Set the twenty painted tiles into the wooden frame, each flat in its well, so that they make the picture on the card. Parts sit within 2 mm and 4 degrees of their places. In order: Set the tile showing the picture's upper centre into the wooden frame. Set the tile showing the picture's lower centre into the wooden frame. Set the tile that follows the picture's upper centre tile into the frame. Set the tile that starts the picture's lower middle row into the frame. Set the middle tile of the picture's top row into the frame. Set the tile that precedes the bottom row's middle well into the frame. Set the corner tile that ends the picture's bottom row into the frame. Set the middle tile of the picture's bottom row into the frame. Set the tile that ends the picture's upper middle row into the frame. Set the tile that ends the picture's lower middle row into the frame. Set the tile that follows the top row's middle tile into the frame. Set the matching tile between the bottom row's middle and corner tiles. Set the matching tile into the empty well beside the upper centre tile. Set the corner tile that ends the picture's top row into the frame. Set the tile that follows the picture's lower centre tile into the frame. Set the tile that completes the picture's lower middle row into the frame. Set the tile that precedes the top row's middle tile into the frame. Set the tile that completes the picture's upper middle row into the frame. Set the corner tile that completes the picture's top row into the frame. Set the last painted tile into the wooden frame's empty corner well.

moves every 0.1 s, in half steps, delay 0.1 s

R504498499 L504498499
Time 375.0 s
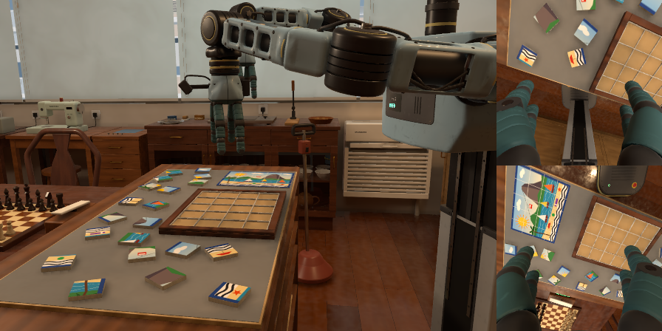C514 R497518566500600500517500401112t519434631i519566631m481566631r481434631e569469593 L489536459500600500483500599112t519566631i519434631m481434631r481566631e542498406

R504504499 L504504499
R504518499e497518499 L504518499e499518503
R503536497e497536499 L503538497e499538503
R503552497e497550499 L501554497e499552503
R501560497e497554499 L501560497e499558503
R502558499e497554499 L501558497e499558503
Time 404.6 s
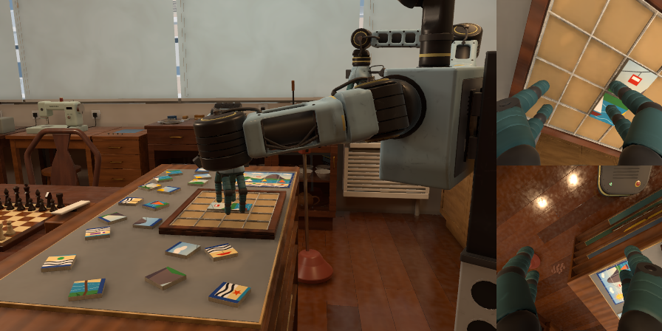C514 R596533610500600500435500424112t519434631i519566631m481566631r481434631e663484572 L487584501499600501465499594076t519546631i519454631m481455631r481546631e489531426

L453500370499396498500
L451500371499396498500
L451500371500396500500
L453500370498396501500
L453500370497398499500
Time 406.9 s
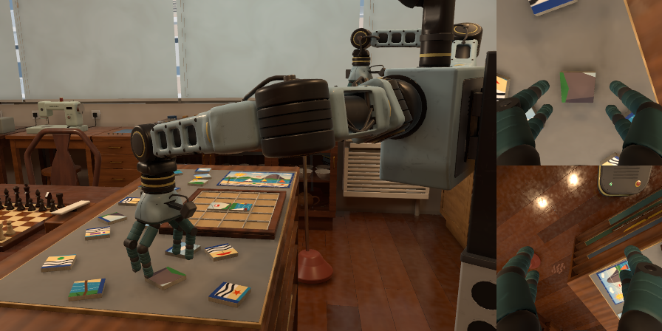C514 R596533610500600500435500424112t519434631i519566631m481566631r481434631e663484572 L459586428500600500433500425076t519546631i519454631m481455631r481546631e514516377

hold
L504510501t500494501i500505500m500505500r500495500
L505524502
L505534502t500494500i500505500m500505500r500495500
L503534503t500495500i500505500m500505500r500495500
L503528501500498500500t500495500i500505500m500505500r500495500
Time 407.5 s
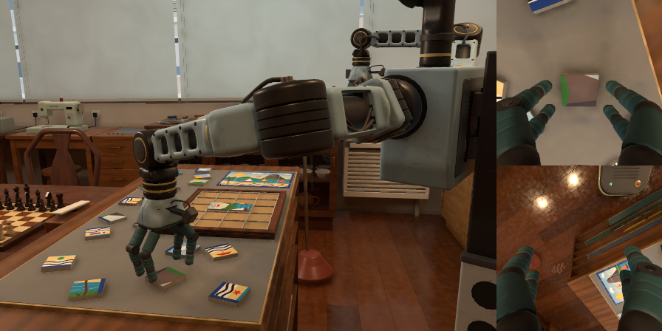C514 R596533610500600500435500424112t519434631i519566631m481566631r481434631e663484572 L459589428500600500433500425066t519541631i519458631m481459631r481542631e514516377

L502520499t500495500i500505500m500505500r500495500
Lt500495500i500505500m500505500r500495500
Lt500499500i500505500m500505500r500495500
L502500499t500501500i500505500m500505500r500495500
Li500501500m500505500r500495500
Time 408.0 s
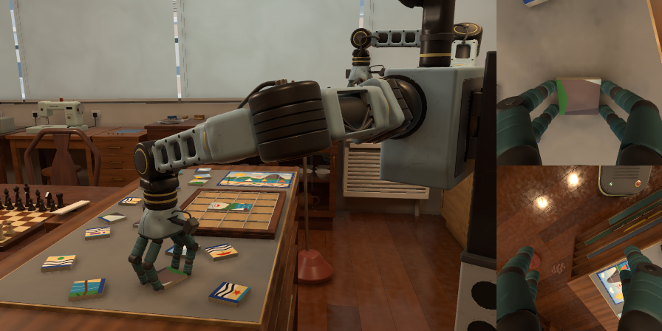C514 R596533610500600500435500424112t519434631i519566631m481566631r481434631e663484572 L460593429500600500434500425054t519535631i519464631m481464631r481535631e513517378

Lt500497500i500503500m500503500r500497500
Lt500492499i500511498m500511498r500489498
Lt500487497i500519496m500519496r500481496
Lt500486497i500522495m500522495r500478495
hold
Lt500488498
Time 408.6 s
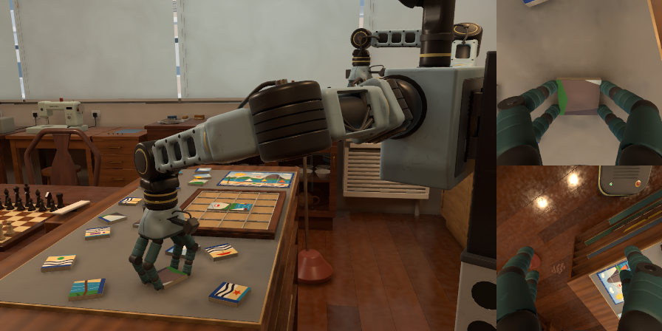C514 R596533610500600500435500424112t519434631i519566631m481566631r481434631e663484572 L460593429500600500434500425051t519533630i519466631m481466631r481533631e513517378

L501494497
L501486497
L502472506500502500500
L507460519500506500500
L513456549500514500500
L520460584502522499500
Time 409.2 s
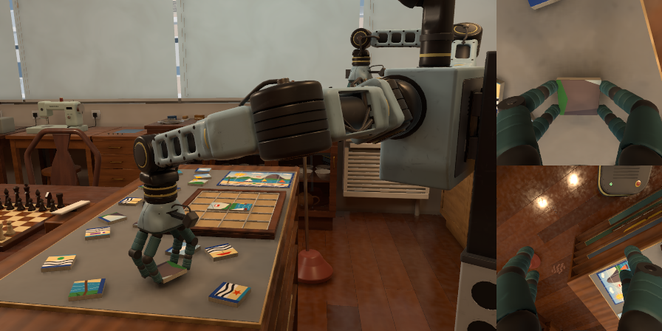C514 R596533610500600500435500424112t519434631i519566631m481566631r481434631e663484572 L460590430500600500433500426050t519533630i519466631m481466631r481533631e513517378

L527470620502532499500
L531482646500540500500e434536567
L535492662500544500500e427540589
L537498667500546500500e426534606
L539498668503546501500
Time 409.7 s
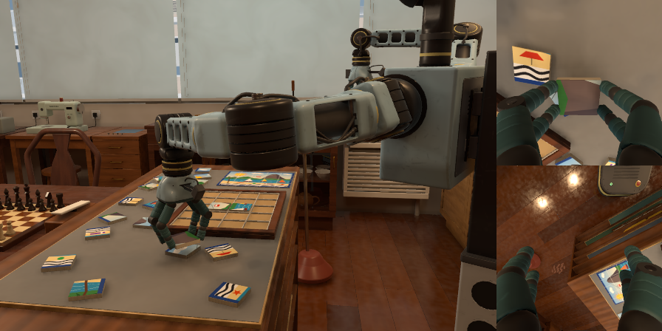C514 R596533610500600500435500424112t519434631i519566631m481566631r481434631e663484572 L465584455500600500418500443050t519533630i519466631m481466631r481533631e503523389

L539496668503546501500
L539496668503546501500
L539498668502546499500
L539500668500546500500
L539500668503546501500
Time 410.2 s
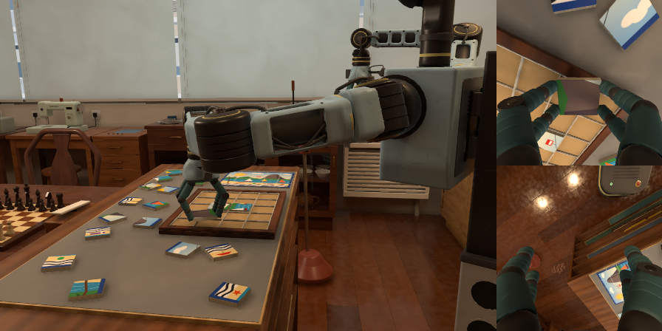C514 R596533610500600500435500424112t519434631i519566631m481566631r481434631e663484572 L472584492500600500403500475050t519533630i519466631m481466631r481533631e490529417

L538498665503544501500
L538500660503544501500
L532500641503538501500
L526502614503530501500
L518500576503520501500
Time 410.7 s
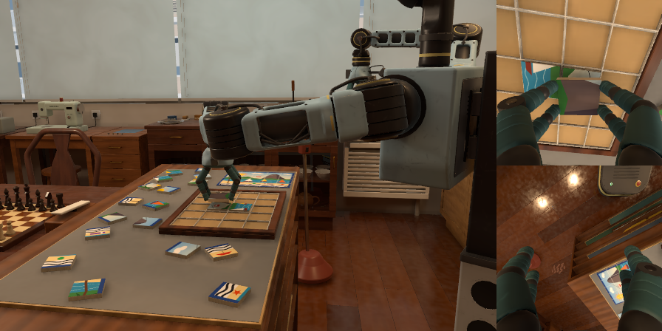C514 R596533610500600500435500424112t519434631i519566631m481566631r481434631e663484572 L480584527500600499400501508050t519533630i519466631m481466631r481533631e492530452

L510500541503512501500
hold
L499500503
hold
hold
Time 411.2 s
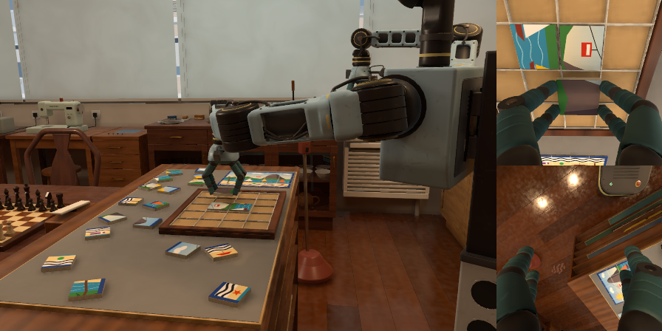C514 R596533610500600500435500424112t519434631i519566631m481566631r481434631e663484572 L482584538500600500402500517050t519533630i519466631m481466631r481533631e496530462

hold
hold
hold
hold
L500498494
L499498492
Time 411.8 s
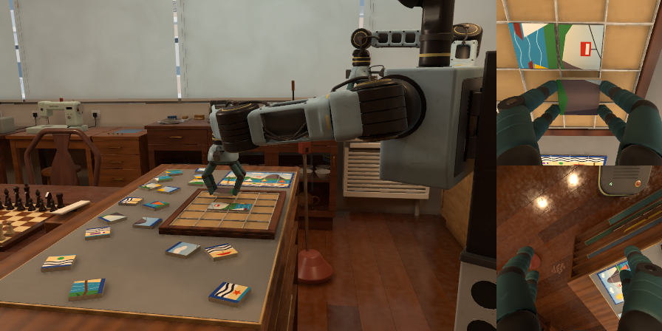C514 R596533610500600500435500424112t519434631i519566631m481566631r481434631e663484572 L482584538500600500402500517050t519533630i519466631m481466631r481533631e496530462

hold
hold
hold
hold
L499508498500502500500
L499518498
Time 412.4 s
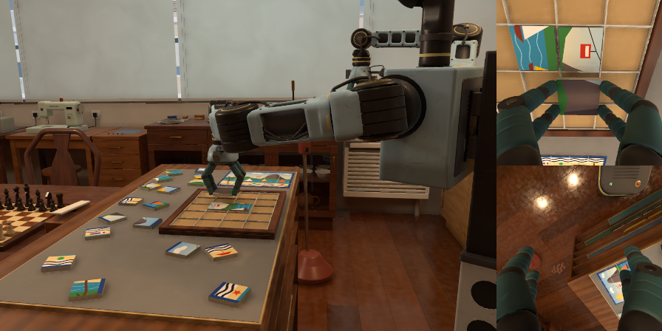C514 R596533610500600500435500424112t519434631i519566631m481566631r481434631e663484572 L482584537500600500402500517050t519533630i519466631m481466631r481533631e496530462

L497524499
L497524499
L499520498
L501514497
hold
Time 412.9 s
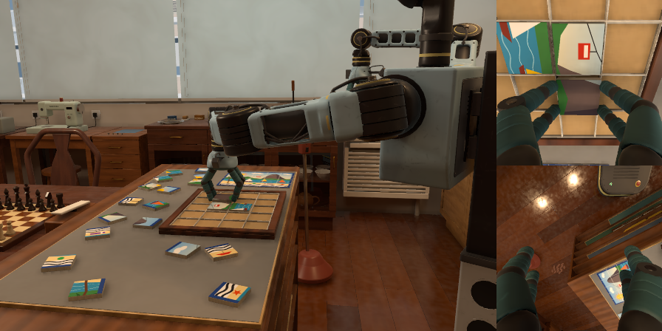C514 R596533610500600500435500424112t519434631i519566631m481566631r481434631e663484572 L481589538500600500402500518050t519533630i519466631m481466631r481533631e497532462

L501502497
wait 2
Lt500494499i500511498m500511498r500490498
Lt500501500i500501500m500501500r500501500
Lt500502500i500498500m500498500r500502500
Lt500503500i500497500m500497500r500503500
hold
Lt500501500r500501500
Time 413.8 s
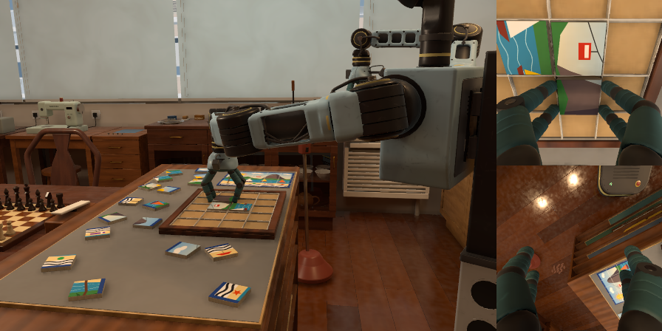C514 R596533610500600500435500424112t519434631i519566631m481566631r481434631e663484572 L482590538500600500402500518055t519535631i519464631m481464631r481535631e497532462

Lt500501500r500501500
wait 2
L501488497t500510500i500491500m500491500r500510500
L501480497500502500500
L501480497500508500500
L499488498500518500500
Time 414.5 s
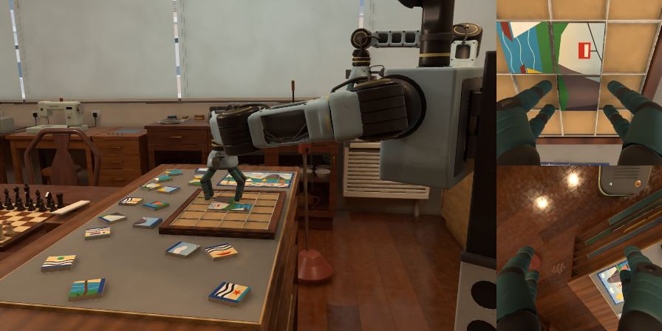C514 R596533610500600500435500424112t519434631i519566631m481566631r481434631e663484572 L482588538500600500402500519072t519545631i519456631m481456631r481544631e497531462

L499494498500542500500
L500498500502566499500
L502500499502584499500
L502500499500594500500
L502498499500598500500
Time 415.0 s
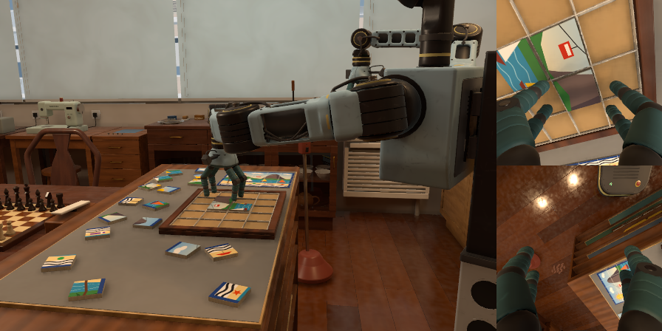C514 R596533610500600500435500424112t519434631i519566631m481566631r481434631e663484572 L482587538500600500417500557076t519546630i519454631m481454631r481546631e497530463

L502498499500600500500
L502498499500600500500
L502498499500600500500
L503498501500596500500
L500498500502588499500
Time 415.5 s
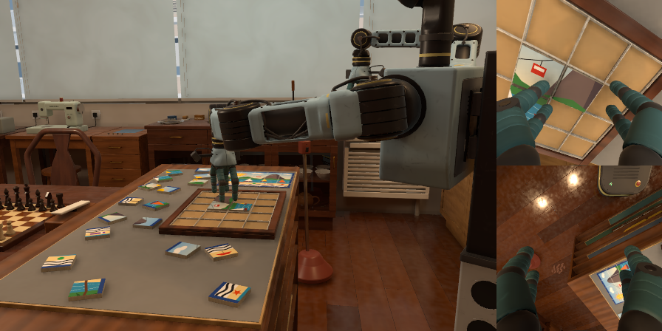C514 R596533610500600500435500424112t519434631i519566631m481566631r481434631e663484572 L482587539500600500478501598076t519546630i519454631m481454631r481546631e497529464

L500500500502566499500
L501500497502544499500
L501502497
L501502497
L501504497500502500500
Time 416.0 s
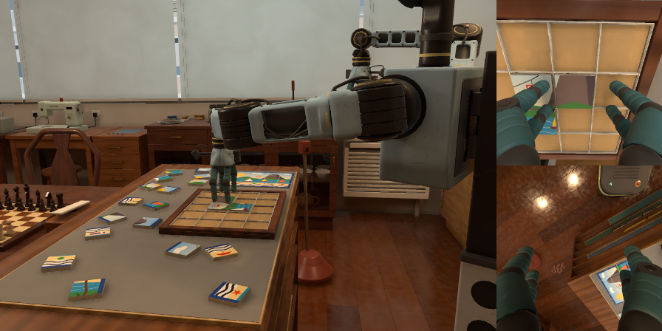C514 R596533610500600500435500424112t519434631i519566631m481566631r481434631e663484572 L482587539501600500517500599076t519546630i519454631m481454631r481546631e497529464

L501504497
L501504496
L501504496
L500502500
L501500502
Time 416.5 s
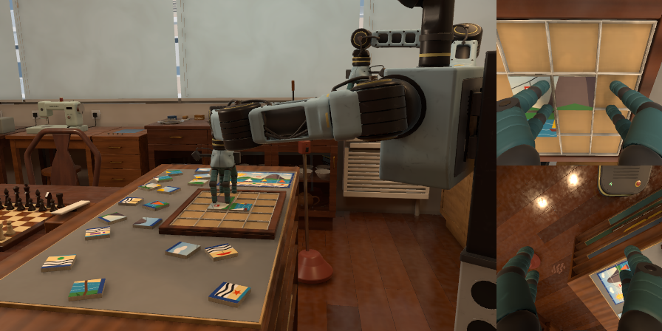C514 R596533610500600500435500424112t519434631i519566631m481566631r481434631e663484572 L482588539501600500518500598076t519546630i519454631m481454631r481546631e497529464

L502498506
L502498506
L502498506
L501498504
L503500501
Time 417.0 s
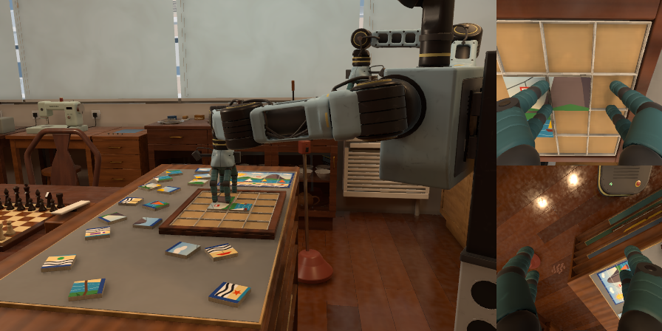C514 R596533610500600500435500424112t519434631i519566631m481566631r481434631e663484572 L482588541501600500518500598076t519546630i519454631m481454631r481546631e498529466

hold
hold
hold
L501494497501500502500
L501488496
L495480485
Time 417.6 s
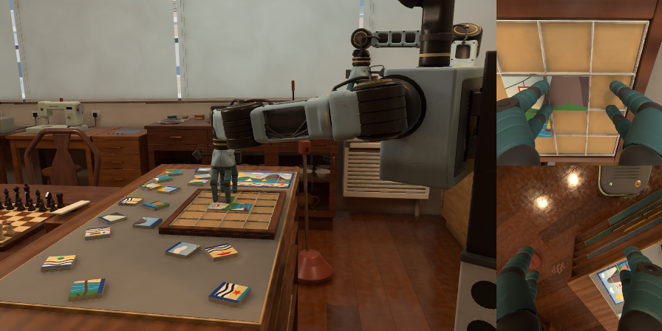C514 R596533610500600500435500424112t519434631i519566631m481566631r481434631e663484572 L482588542500600500518500598076t519546630i519454631m481454631r481546631e499529466

L487476469500498500500
L472478438500494500500
L457482407500492500500
L443488378500490500500
L437494359500488500500
